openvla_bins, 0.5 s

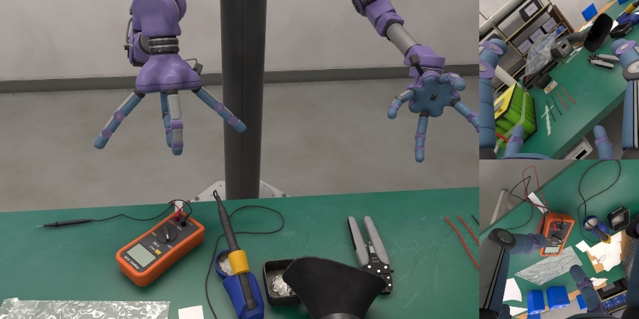R -136 -34 884, 7 97 24, 27 21 -94, 60, tips 0 -40 179, 146 0 157, 0 40 179, -146 0 157. L 477 -87 1020, -22 66 -72, -97 -23 8, 195, tips 0 110 179, 110 0 179, 0 -110 179, -110 0 179. Camera 723, 0 -78 -62

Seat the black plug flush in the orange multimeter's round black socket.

done
